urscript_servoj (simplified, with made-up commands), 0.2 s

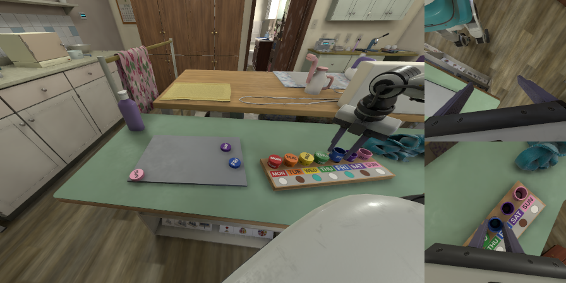R joints 49 125 -63 109 -82 72 73, 218 -637 1000, 2 -19 -98, -99 -12 0, 39. L joints 130 55 -97 105 120 -109 53, 380 270 1181, 0 0 -100, 0 100 0, 128. Torso joints 384. Head -32 40. Camera 142 -44 1363, 65 -40 -64, -52 -85 0
right: servoj([0.8533, 2.1845, -1.0967, 1.9074, -1.4355, 1.2586, 1.2800])
right: rq_move(177)
left: servoj([2.2754, 0.9614, -1.6898, 1.8266, 2.0919, -1.9058, 0.9312])
left: rq_move(0)
set_torso([0.384])
set_head([-0.5499, 0.6985])

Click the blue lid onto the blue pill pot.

right: servoj([0.8513, 2.1806, -1.1091, 1.9097, -1.4423, 1.2454, 1.2847])
right: rq_move(183)
set_head([-0.5472, 0.7006])
